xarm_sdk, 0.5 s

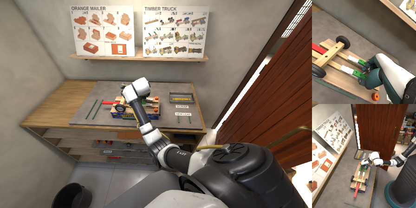R 572 -254 162, 6 10 -99, 81 -59 -1, 13, tips 15 27 124, 15 66 126, 6 44 72, -10 40 64, -22 39 59. Base. Head -33 46. Camera 61 -47 689, 59 -37 -72, -54 -84 0
arm.set_servo_cartesian([571.7, -254.4, 162.4, -179.3, -6.6, 54.1])
arm.set_gripper_position(116)
arm.move_thumb(15.5, 27.1, 124.5)
arm.move_index(15.4, 66.5, 125.7)
arm.move_middle(6.3, 44.0, 72.1)
arm.move_ring(-10.2, 40.0, 64.4)
arm.move_little(-22.0, 39.5, 58.6)
base.move(0.0, 0.0, 0.0)
head.move(-32.5, 45.9)

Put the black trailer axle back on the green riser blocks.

arm.set_servo_cartesian([586.1, -241.3, 219.8, -180.0, -3.9, 67.2])
arm.set_gripper_position(194)
arm.move_thumb(15.5, 21.1, 124.5)
arm.move_index(15.4, 72.5, 125.7)
arm.move_middle(6.3, 44.0, 74.1)
arm.move_ring(-10.2, 40.0, 65.7)
arm.move_little(-21.1, 39.7, 59.0)
base.move(0.0, 0.2, 0.0)
